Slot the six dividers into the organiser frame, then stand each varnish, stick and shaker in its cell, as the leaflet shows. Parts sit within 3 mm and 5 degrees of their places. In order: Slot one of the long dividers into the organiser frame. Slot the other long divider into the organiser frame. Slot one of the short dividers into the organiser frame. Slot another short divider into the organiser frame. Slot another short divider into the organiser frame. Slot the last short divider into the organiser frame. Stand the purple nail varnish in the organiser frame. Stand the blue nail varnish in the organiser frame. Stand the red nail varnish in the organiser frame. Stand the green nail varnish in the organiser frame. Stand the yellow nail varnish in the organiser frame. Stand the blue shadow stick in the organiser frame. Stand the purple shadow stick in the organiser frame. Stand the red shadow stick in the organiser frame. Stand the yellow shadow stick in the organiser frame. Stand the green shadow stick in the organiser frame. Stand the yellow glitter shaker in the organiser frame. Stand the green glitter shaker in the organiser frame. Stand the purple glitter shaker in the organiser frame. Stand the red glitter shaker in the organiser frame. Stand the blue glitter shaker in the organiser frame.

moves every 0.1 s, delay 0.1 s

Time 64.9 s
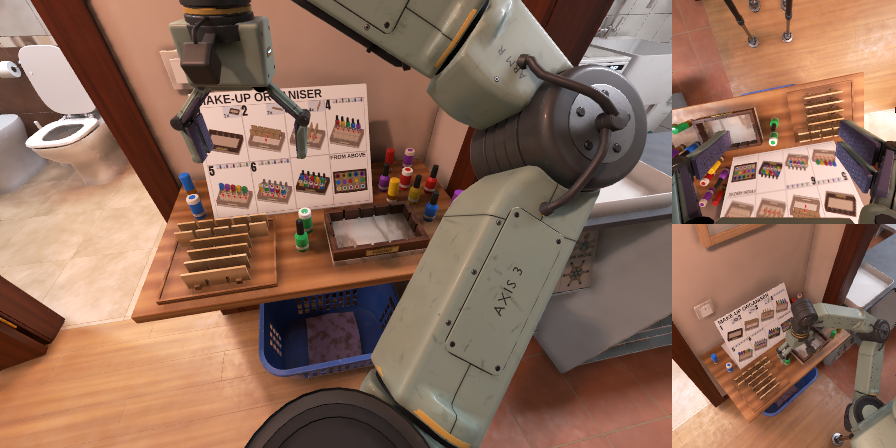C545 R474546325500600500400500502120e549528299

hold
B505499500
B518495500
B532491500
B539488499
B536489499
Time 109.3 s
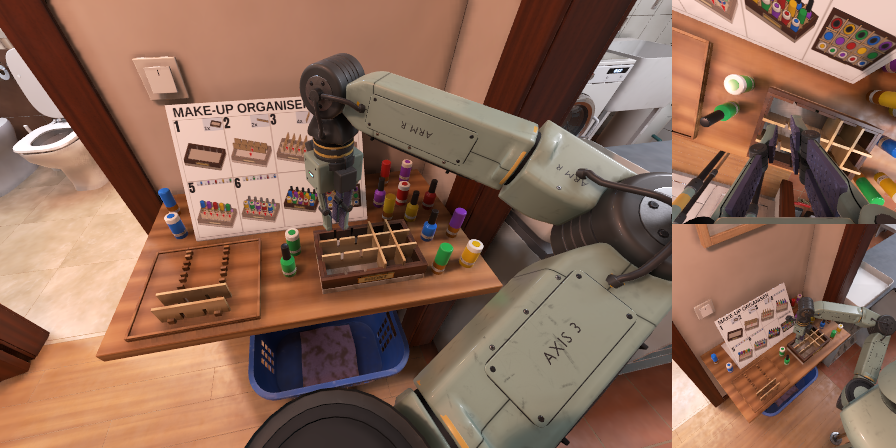C545 R499590340500600500584500554016e572546288

R456498482500481501500
R457498481500481501500
R457497481500481500500
R457497482500482500500
R456497482500481501500
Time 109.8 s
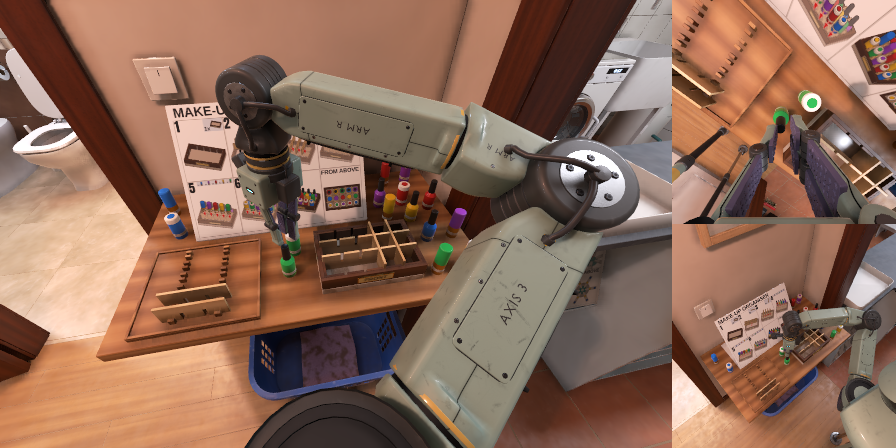C545 R475589330500600500560500580016e559544302

R457497482500481501500
R456497482499481500500
R457498482499482500500
R456498481500481501500
R457500482500482501500
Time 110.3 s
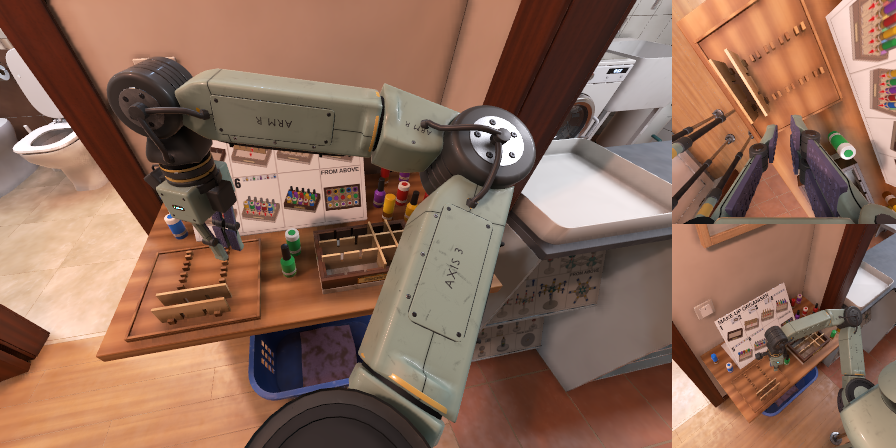C545 R451587320501600499528500596016e540541314

R457503482500481501500
R459510483500481500500
R462518484500481500500
R474523489500484501500
R485526493500487501500
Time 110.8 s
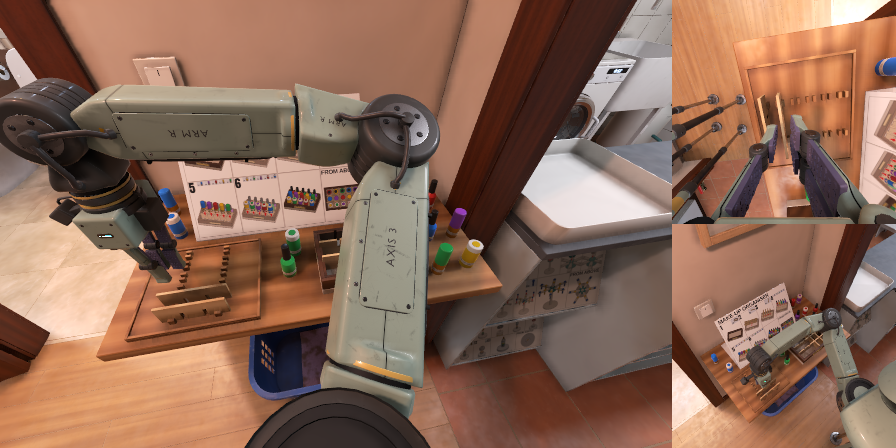C545 R429591311501600500493500600016e517542322

R495520498500493501500
R498511499
R500505500
hold
hold
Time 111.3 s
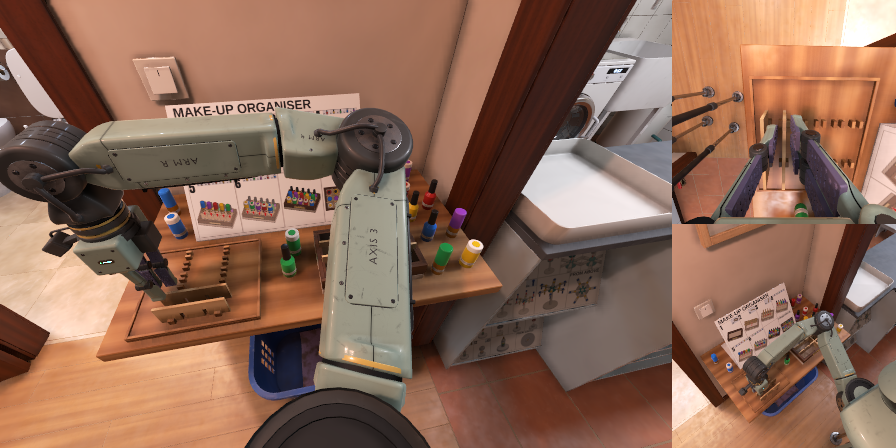C545 R425600309500600500481500598016e513547324

hold
R500508499
R500516499500500500484
R500513500
R500505500
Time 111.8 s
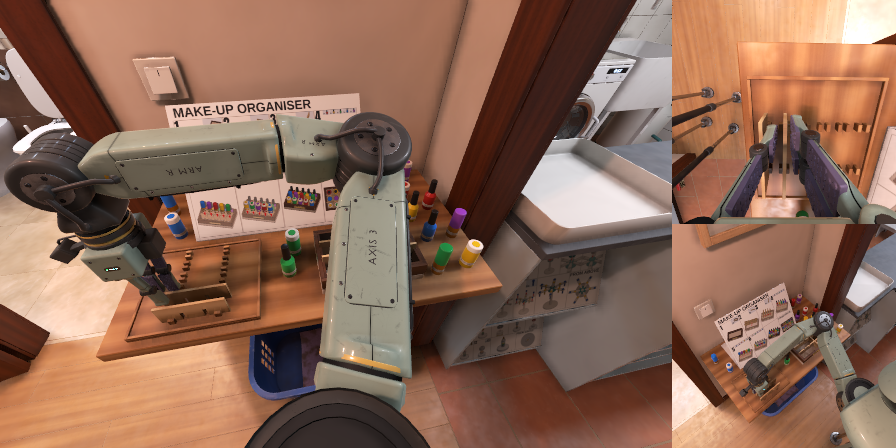C545 R425604309500600500481500598014e514548325

hold
hold
hold
hold
hold
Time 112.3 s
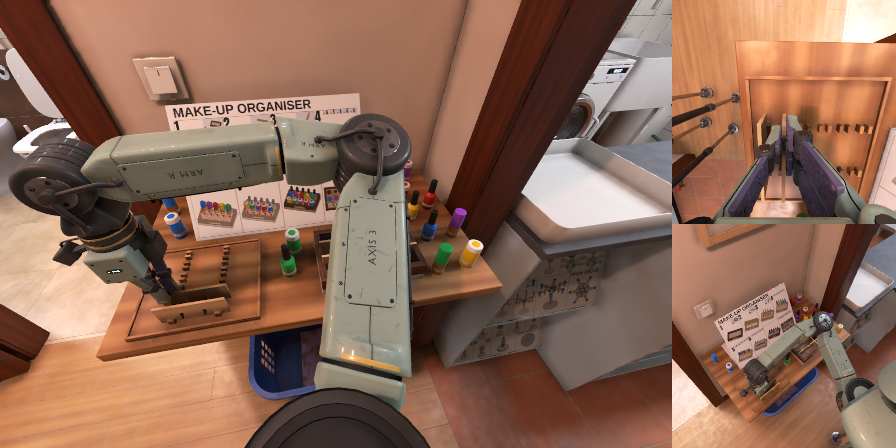C545 R425605309500600500481500598004e514549325

R500491500
R502482501500501500500
R513477506500507500500
R524477511500513500500
R533481515500517500500e534494490
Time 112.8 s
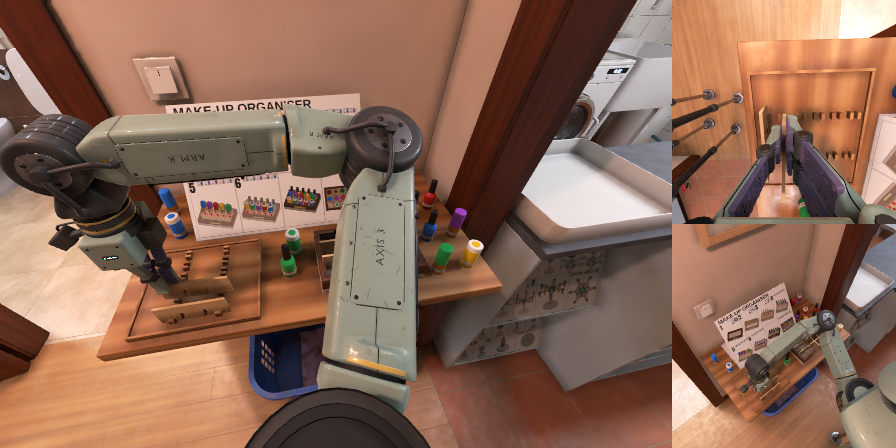C545 R429597310500600500488500599004e516546324

R536485516500518499500
R537487517500518499500
R537487517500518499500
R539488518500518500500
R538488517500518500500
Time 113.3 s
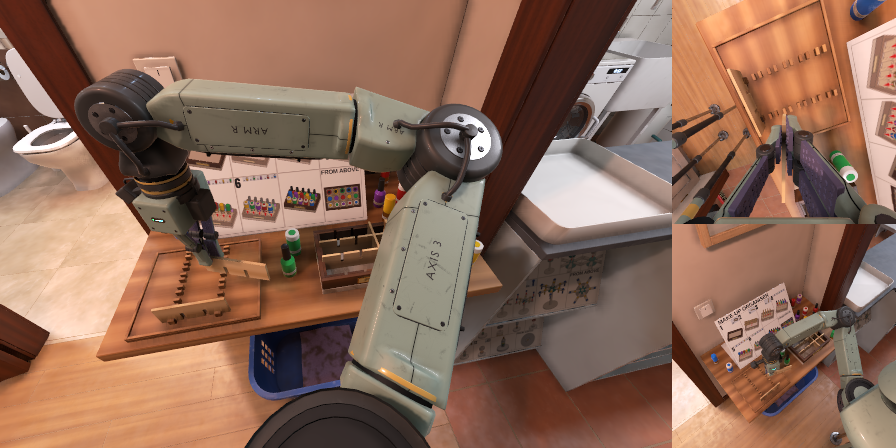C545 R448589319500600500522500598004e535542317

R537489517500518499500
R537488517500518499500
R537488517500518500500
R539488517500518500500
R538488517500518499500
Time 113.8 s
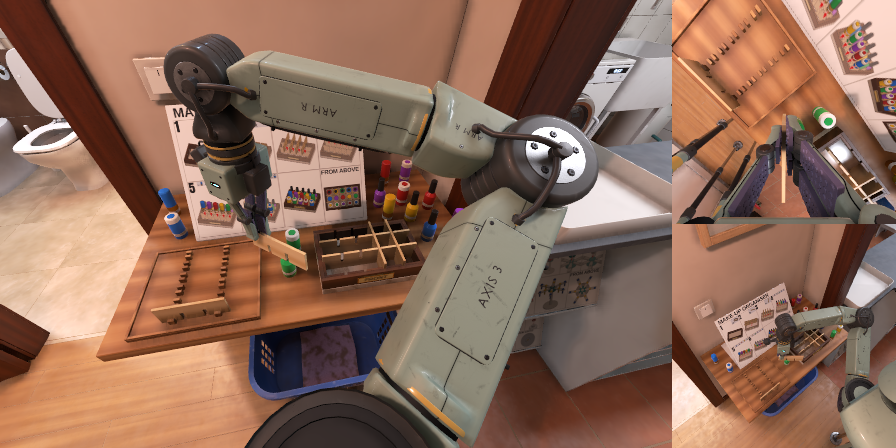C545 R469583328499600500553500585004e553541305

R538488518500518499500
R538488518500518499500
R538489517500518500500
R538490517500518500500
R538491517500518499500
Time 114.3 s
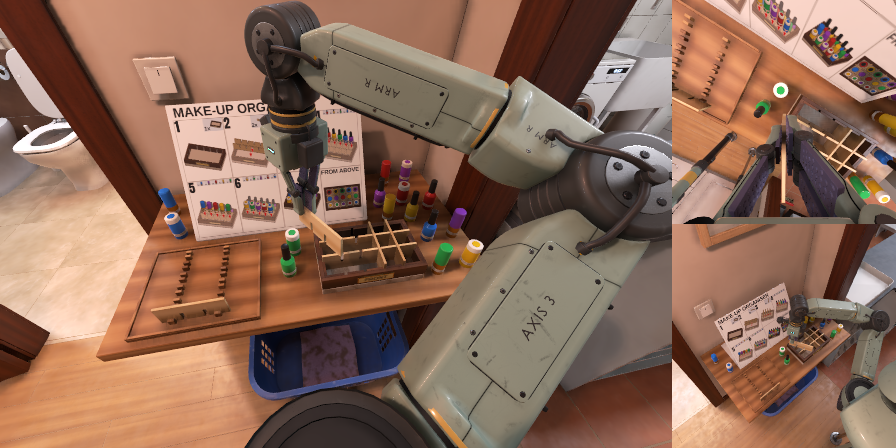C545 R489576337499600500578501562004e564540294

R539496518500518499500
R538503517500518499500
R534515515500518500500
R526524512500518500500
R517529508501516499500
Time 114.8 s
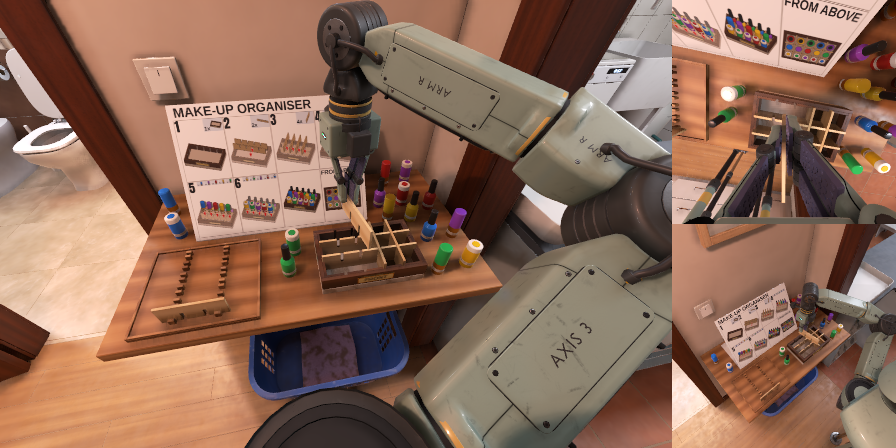C545 R509579346499600499595501532004e571541285

R508527504501512499500
R502520501500507500500
R500512500
hold
R500501500
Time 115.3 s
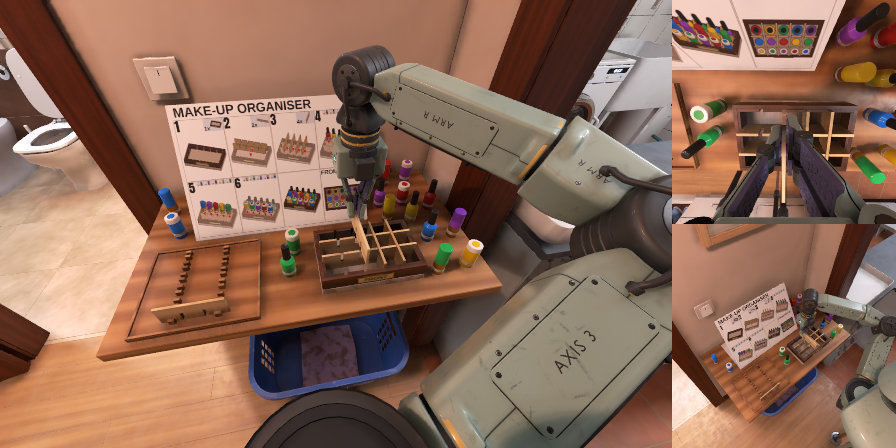C545 R512590347500600500598500518004e574544283

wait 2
R499501500501500499500
R499504500
R499507500
R500508500
R500507500
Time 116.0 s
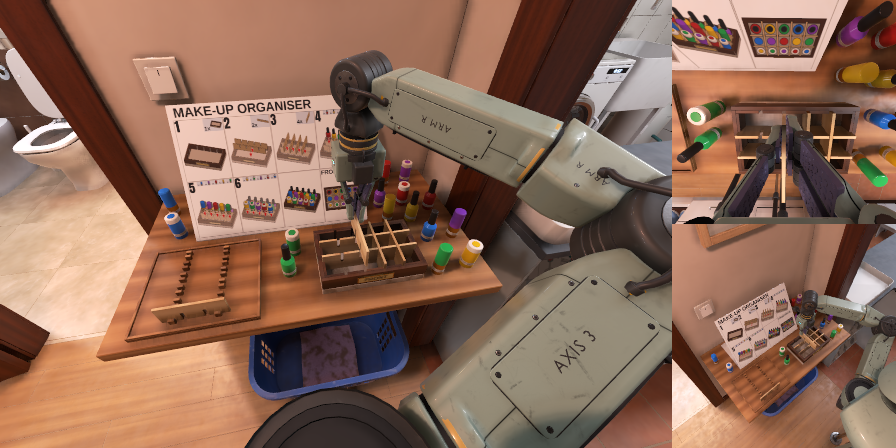C545 R512591347501600501598499518004e574545283

R501506500
hold
R500502500
hold
hold
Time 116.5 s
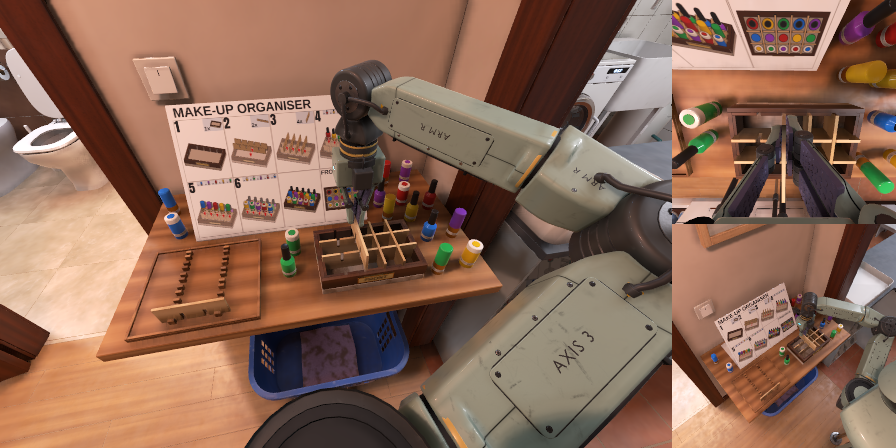C545 R512594347501600501598499518004e575546283

hold
hold
R499499500
hold
R500500500
R500501500
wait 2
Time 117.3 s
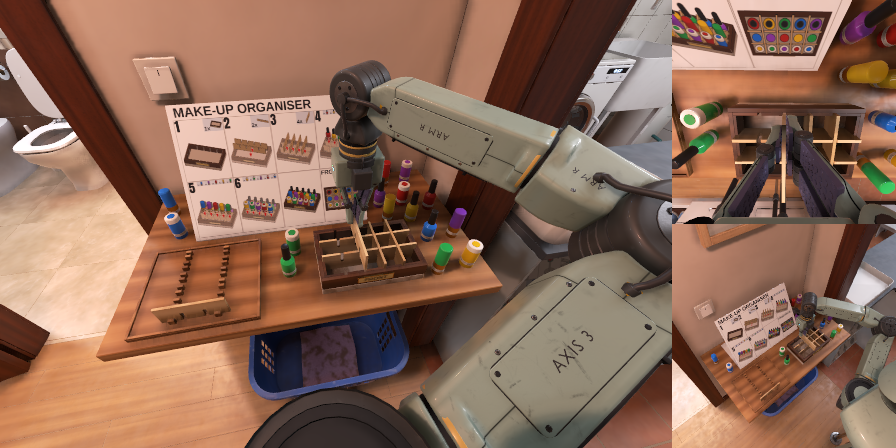C545 R512594347501600501598499518004e574546284

hold
R500502500
R500503500
R500503500
R500503500
R500502500
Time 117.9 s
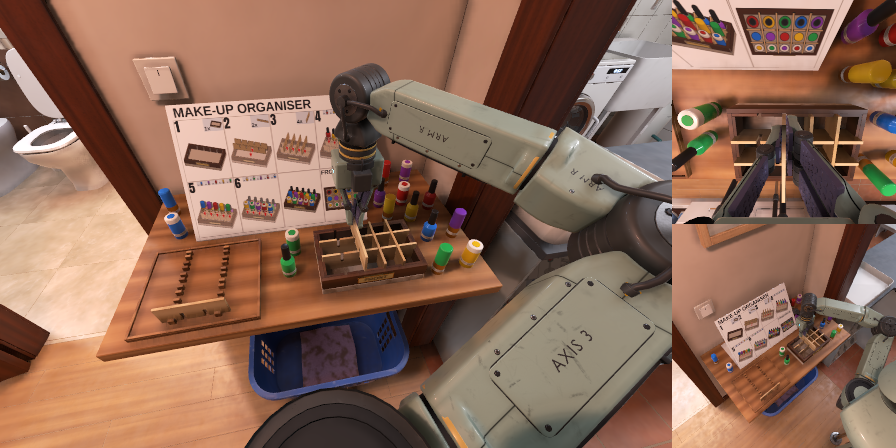C545 R512595347501600501598499518004e575546284

hold
hold
R500506500e502506501
R500512500e503509502
R500514500
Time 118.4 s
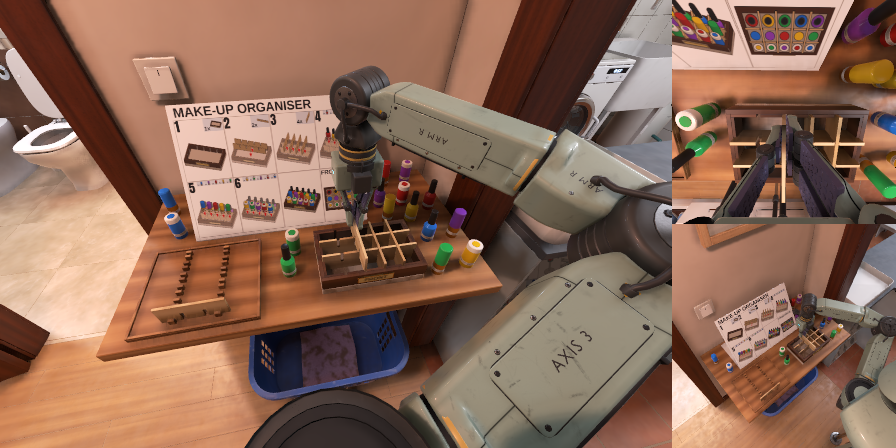C544 R512596348501600501598499518004e575547284

R500512500
R500509500
R500506500
hold
hold
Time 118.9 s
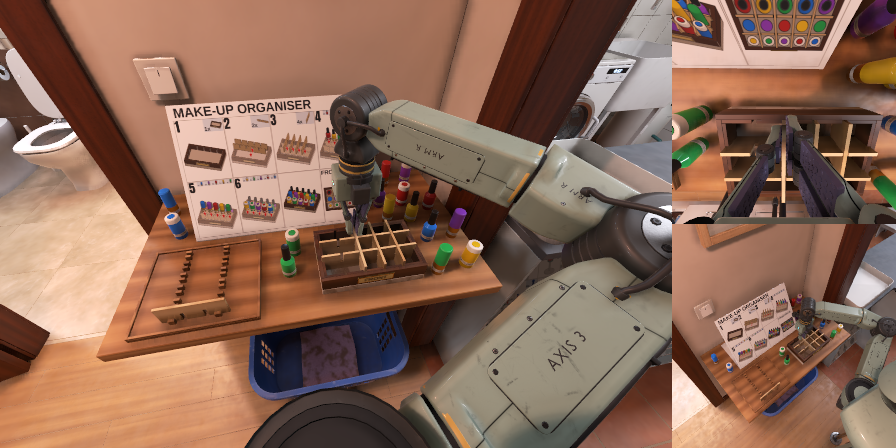C545 R512602348501600501598499518004e576550284

hold
R499501500500500500510
hold
hold
hold
hold
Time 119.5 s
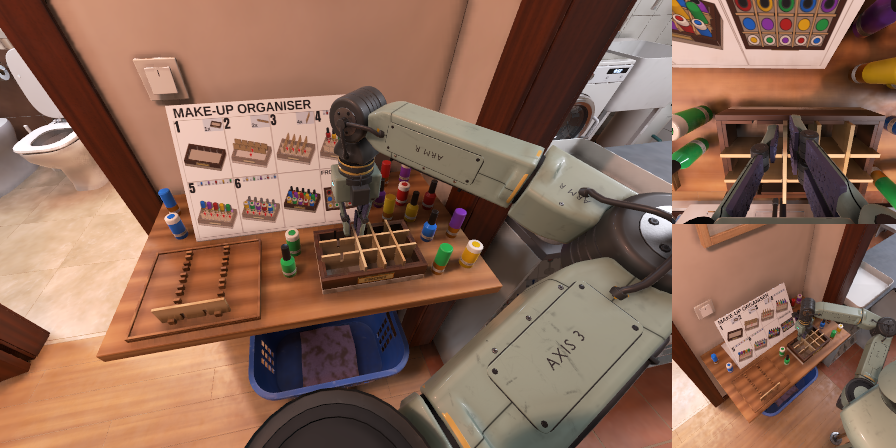C545 R512603347501600500598499518016e576550285

hold
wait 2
R498487498500497500500
R493475496500493500500
R482474490500488500500
R470481484500483500500
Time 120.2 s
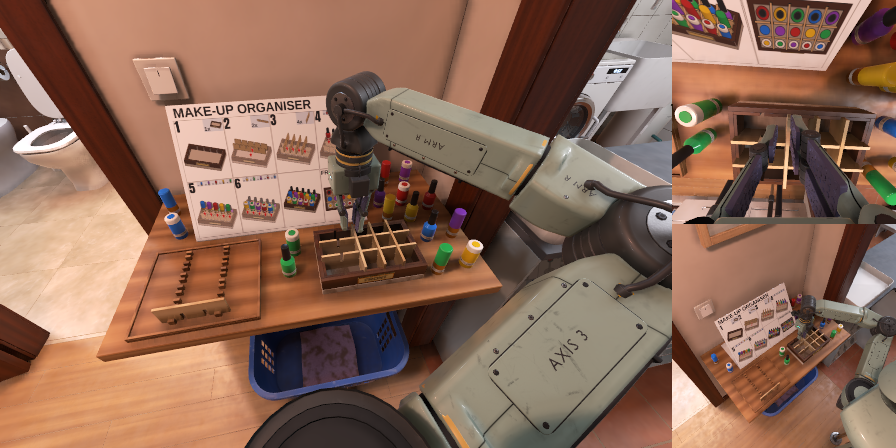C544 R509596346501600501597499525016e575548285

R464488481500481500500
R463492479500481500500
R462494479499481500500
R462496480499482500500
R461497479499481501500
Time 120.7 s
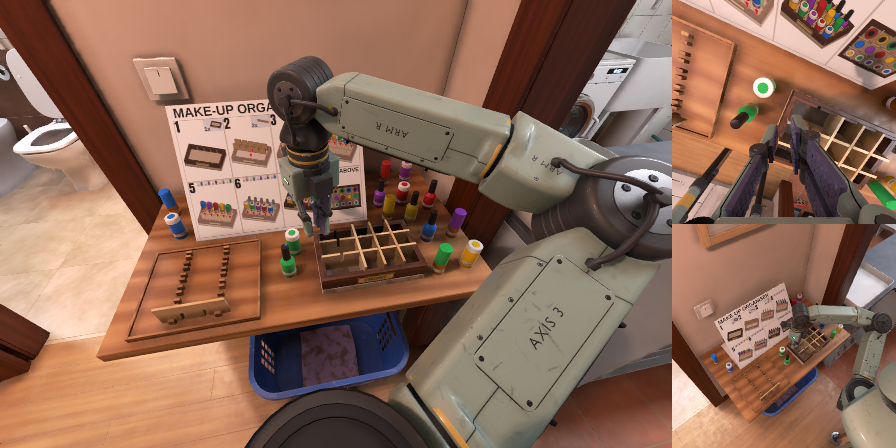C545 R490590336501600501582499557016e569545292

R462498479500481501500
R461498478500481500500
R460497478500481500500
R461497479499481501500
R461498479499481501500
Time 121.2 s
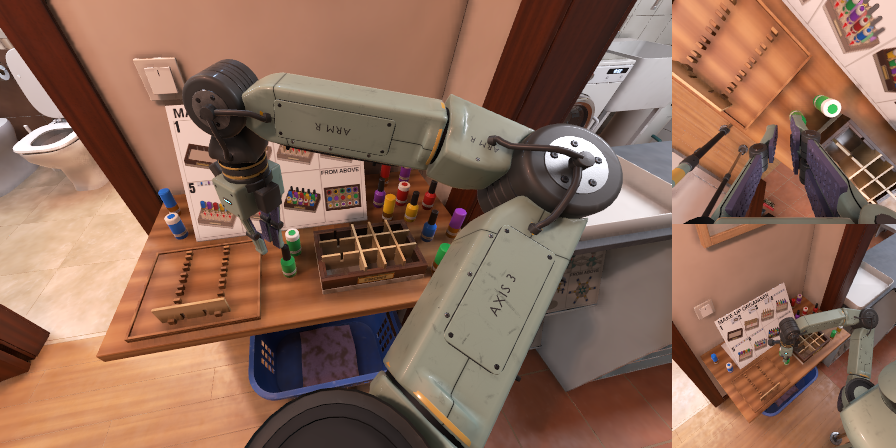C545 R469589324501600501558499582016e557542303

R462498479499482500500
R462497479500482500500
R461497479500481501500
R461499479500481501500
R462501479499481501500
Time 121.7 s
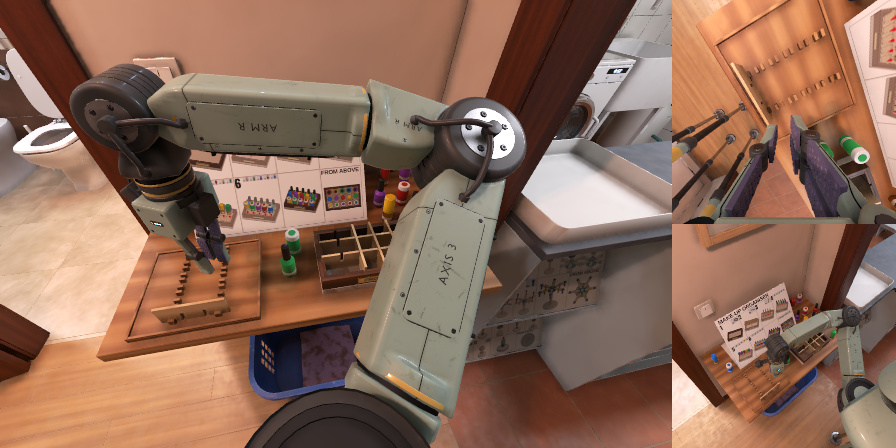C545 R448588313500600500525499597016e539540313

R463504479499481500500
R463510480500481500500e459506515
R467517482500482501500
R476523487500483501500
R486525493500486501500
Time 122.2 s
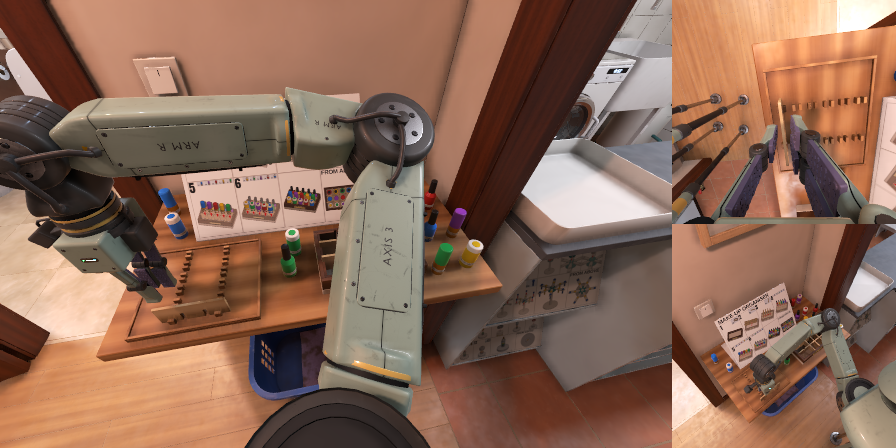C545 R429593302500600500491500600016e518541321

R495519497
R499511499500498500500
R500505500
hold
hold
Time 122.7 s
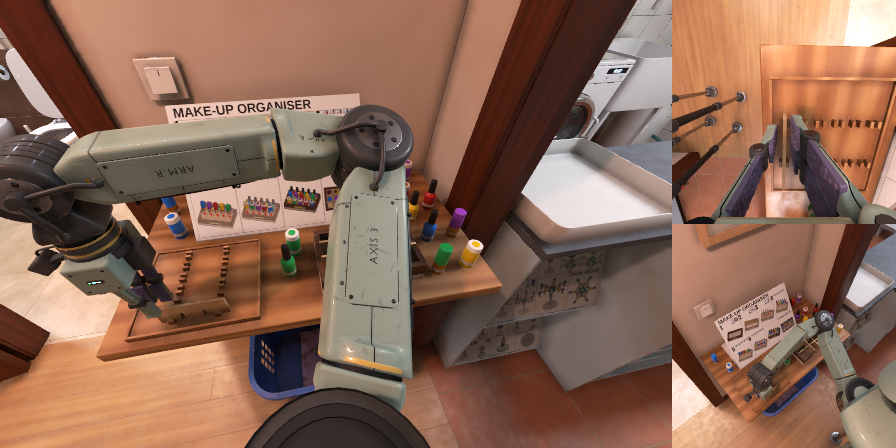C545 R426600301501600500481500598016e513545324

hold
hold
R501508500
R501516500500500500484
R500513500
R500505500
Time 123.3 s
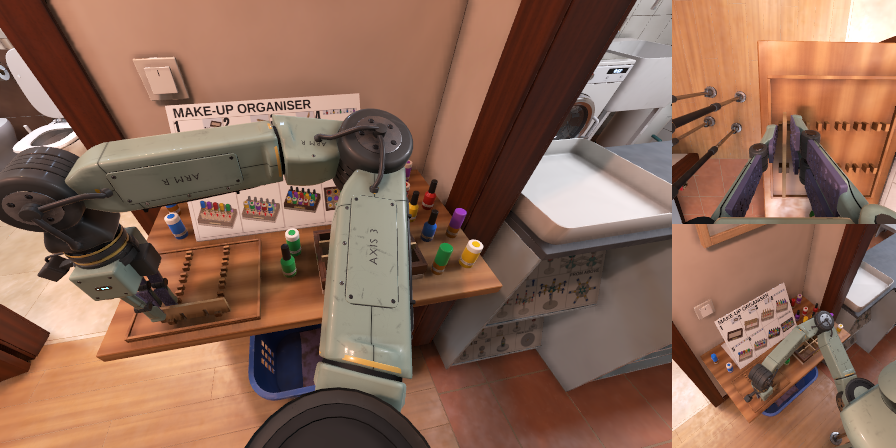C545 R427604301501600500481500598016e513547325

R500501500
hold
hold
hold
hold
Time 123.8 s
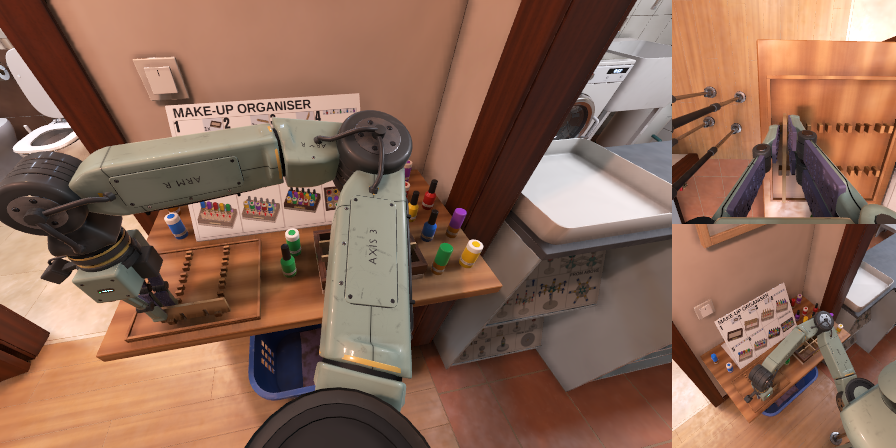C545 R426605301500600500481500598007e513547325

hold
R500491500
R501481500500501500500
R507474504500507500500
R515473509500513500500
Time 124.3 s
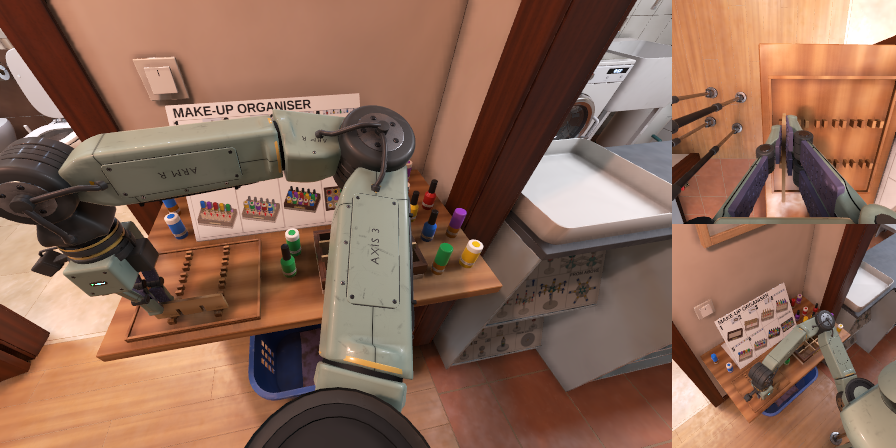C545 R427600301500600500483500599004e514546324

R523476514500516500500
R529482517500518500500
R531487518500518500500
R532490519500518500500
R532492519500518499500
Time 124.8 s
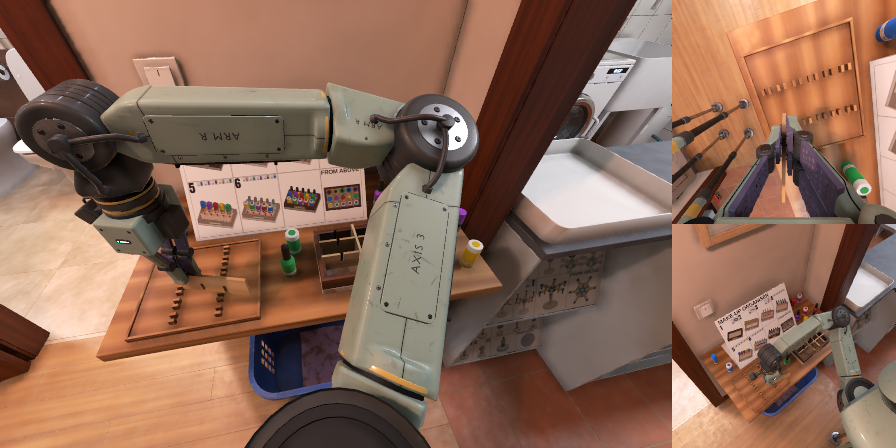C545 R441589310499600500514500599004e529540318

R532493519499518499500
R533492520500518499500
R533493520500518499500
R533493520500518500500
R532493519500517500500
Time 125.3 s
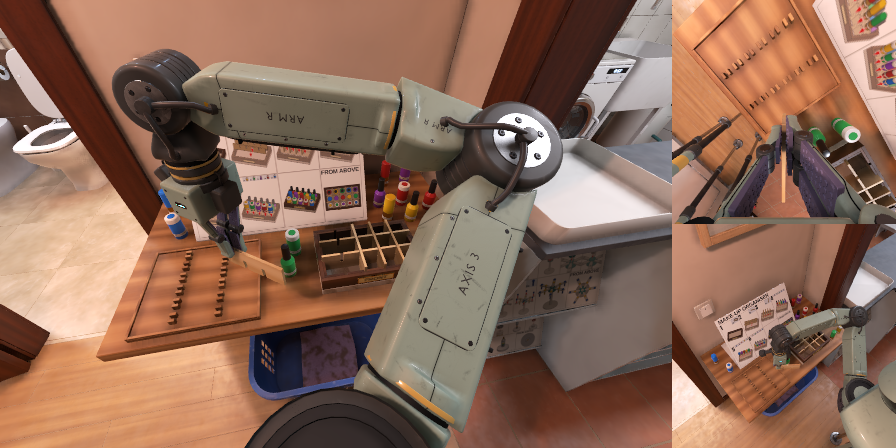C545 R459585320500600500547500588004e546539309

R533493519500518499500
R532493519500518499500
R533493520500518499500
R533493520500518500500
R533493520501518500500
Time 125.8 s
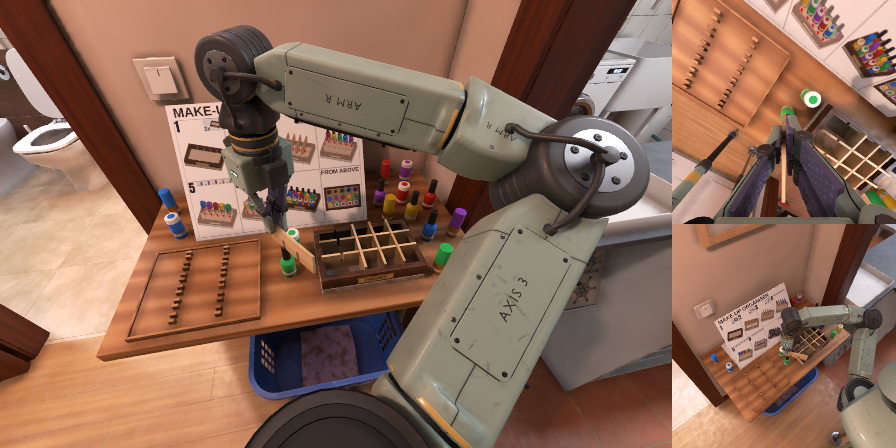C545 R477581331500600499573501568004e558539300

R533494519501518499500
R533497519500518499500
R533500520500518500500e512504488
R533506520500518500500
R530513518500518499500
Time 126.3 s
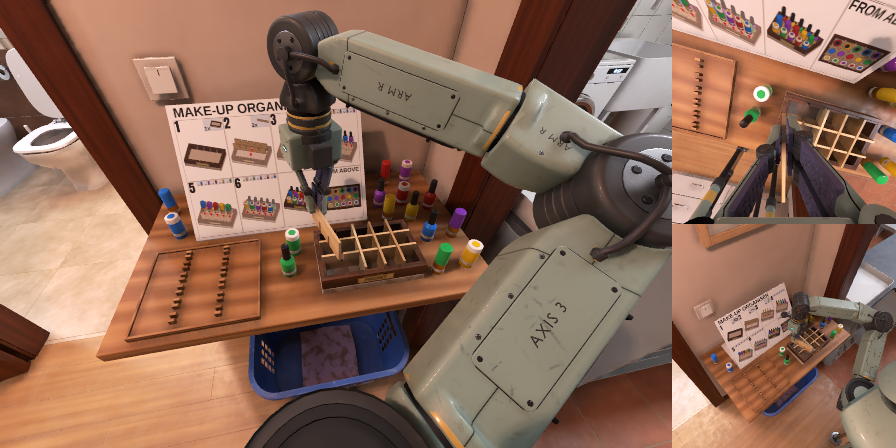C545 R494580341499600500592501540004e566539291

R521520512500516499500
R512523507501513500500
R505519503501508500500
R501511501
hold
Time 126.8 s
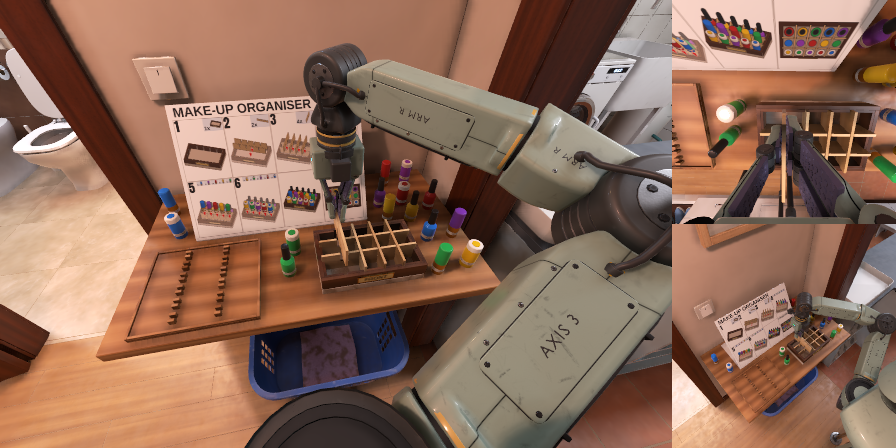C545 R502589346500600500598500518004e570542287

hold
hold
hold
R500502500
R500504499500500501500
R500507499
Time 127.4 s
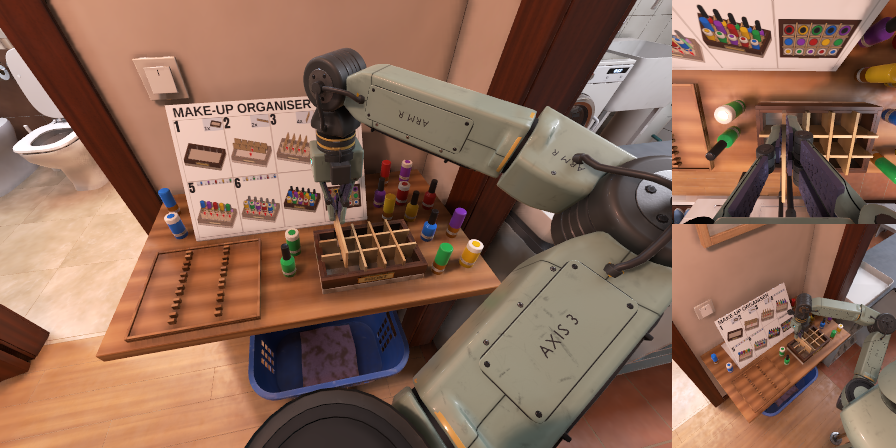C545 R502590346500600500598500518004e570543288

R500508500
R500508500
R500506500
R500503500
R500501500
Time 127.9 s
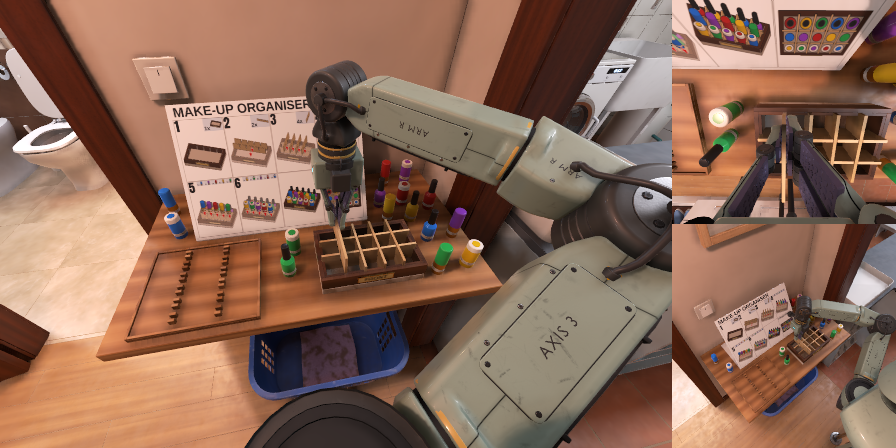C545 R502594345499600500598501518004e571544287

hold
hold
R500500500
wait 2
R500500501499500500500
R500500501499500499500
hold
R500501500
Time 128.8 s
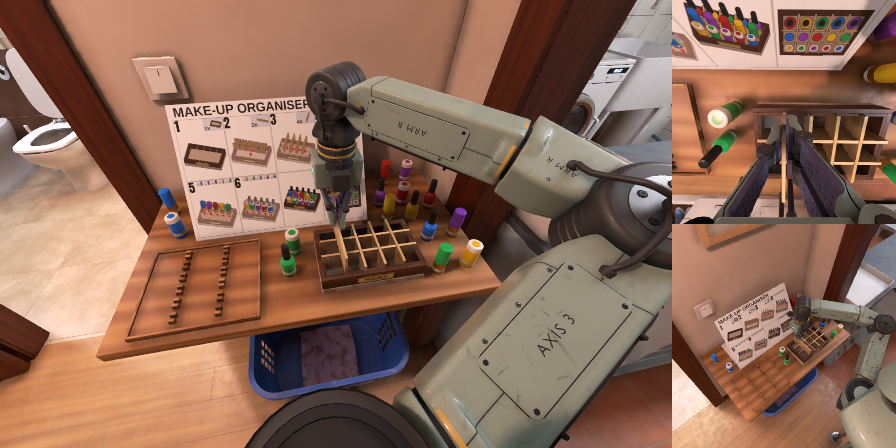C545 R502594346500600499598500518004e571544288

hold
hold
hold
R500499500
R500498500501500500500
R500499499
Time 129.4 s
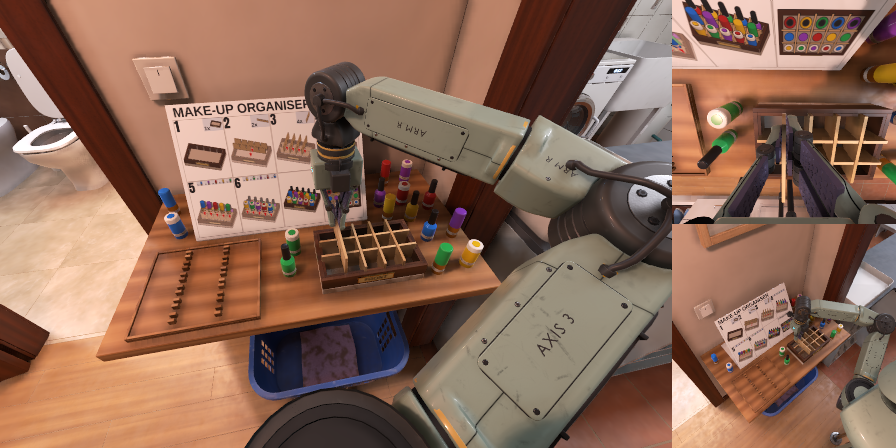C545 R502594346500600499598500518004e571544288

hold
R500501500
hold
hold
hold
R500502500
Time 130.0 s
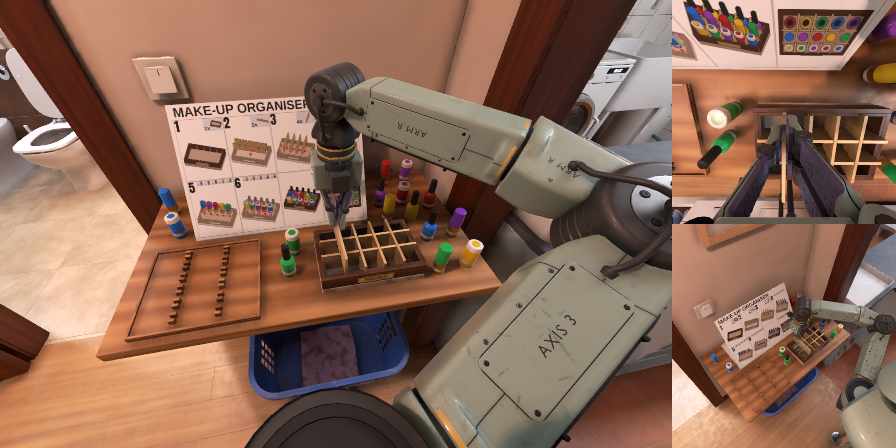C545 R502594346500600500598500518004e571544288

R500503500
R500503500
R500502500
R500502500
hold
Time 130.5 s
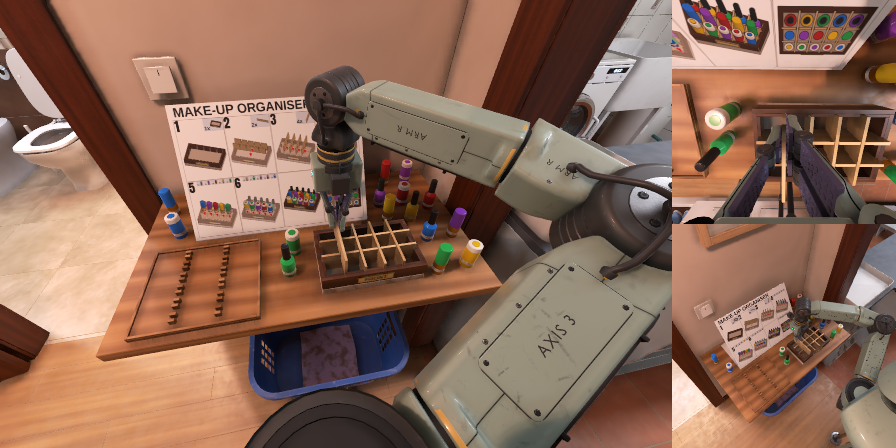C545 R502596346500600500598500518004e571545288

hold
hold
R500505500
R500511500
R500514500
R500513500
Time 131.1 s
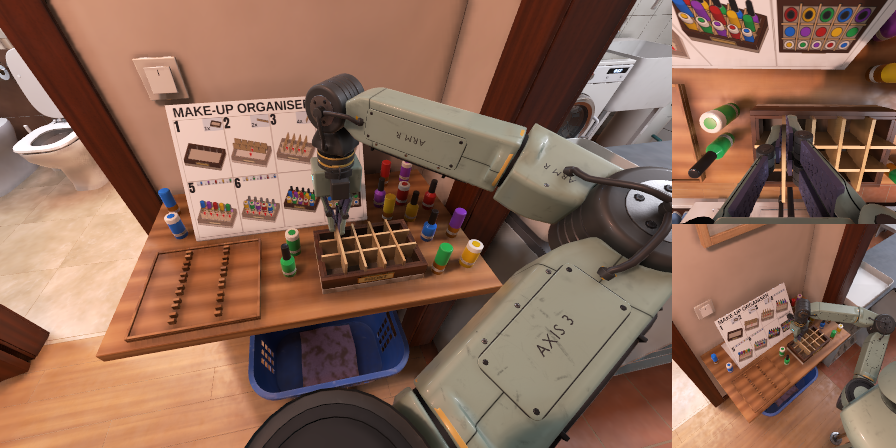C545 R502599346500600500598500518004e572546288

R500509500
R500506500
R500503500
hold
hold
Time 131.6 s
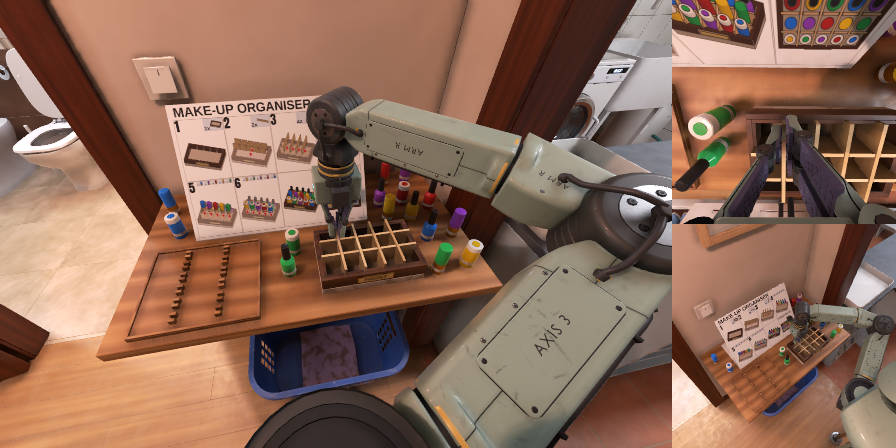C545 R502602346500600500598500518004e572548289

R500500500501500500510
hold
hold
hold
hold
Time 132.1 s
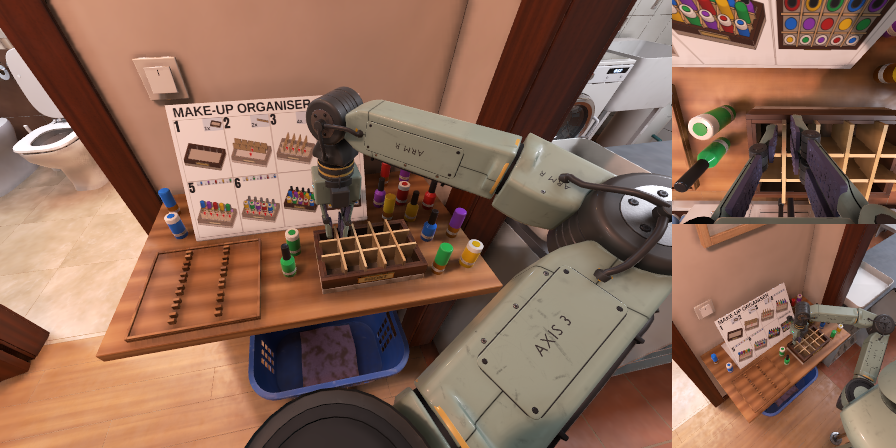C545 R502602346500600501598500518016e572548288

hold
R502488503500500500510
R506477509
R516475523
R525481536
R530484543499499500500
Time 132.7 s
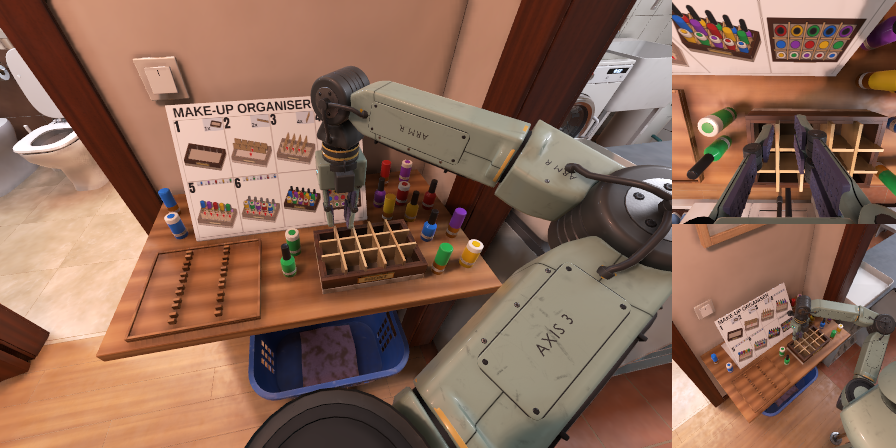C544 R506595350500600501598500518026e571545289

R531484544
R532485544
R531486544
R531488544
R529493542
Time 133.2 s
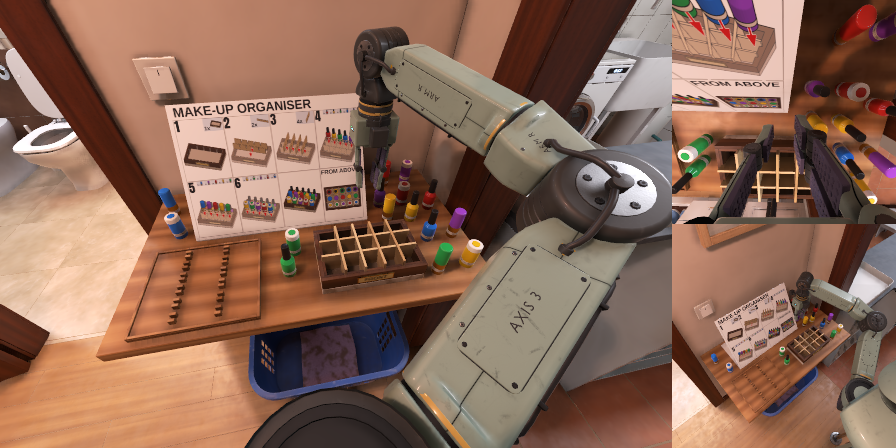C545 R522586373499600499598501519026e565545297

R521506529
R511518517
R504518507
R501512502
hold
